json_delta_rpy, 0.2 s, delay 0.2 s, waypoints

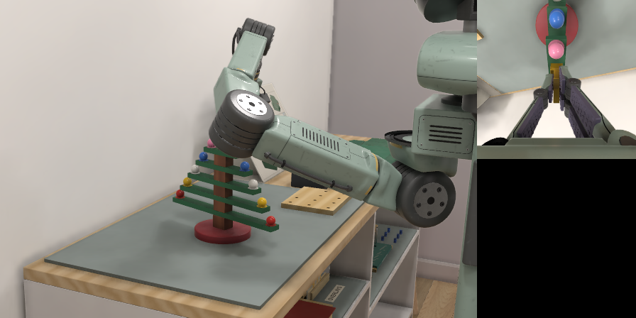R 703 -166 265, 35 -12 -93, 31 95 0, 8. Base. Camera 26 1264 585, 40 -89 -24, -91 -41 2

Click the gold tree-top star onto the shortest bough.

{"arm": {"position": {"x": 0.2, "y": 0.0, "z": 2.0}, "rotation": {"roll": 0.7, "pitch": 1.4, "yaw": -0.5}, "grip": 0.00}, "base": {"forward": -0.2, "left": 0.3, "turn_left": 0.0}}
